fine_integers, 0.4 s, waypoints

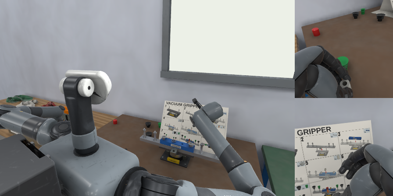R 652 -121 233, 16 59 -79, 96 -27 0, 38, tips 17 19 123, 26 74 125, 6 74 124, -13 40 67. L 336 563 49, 0 -49 -87, -100 1 -1, 9, tips 17 -32 123, 25 -58 125, 6 -57 125, -13 -42 57. Base. Camera -158 -370 648, 76 56 -31, 59 -81 -1
65159,-12114,23276,-21189,-15980,-7150,3797,1674,1941,12343,2600,7406,12477,560,7369,12431,-1312,4040,6666,33585,56294,4920,19274,-19473,5102,888,1688,-3244,12293,2450,-5832,12502,560,-5731,12488,-1347,-4202,5710,0,0,0

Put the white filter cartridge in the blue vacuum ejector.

65170,-12177,23267,-21298,-15945,-7026,3839,1682,1890,12338,2589,7389,12474,560,7379,12430,-1322,4043,6617,38480,50784,11027,19135,-19522,5148,0,2088,-6246,10992,2350,-4033,11702,560,-4131,11588,-1347,-4302,5610,5,0,4
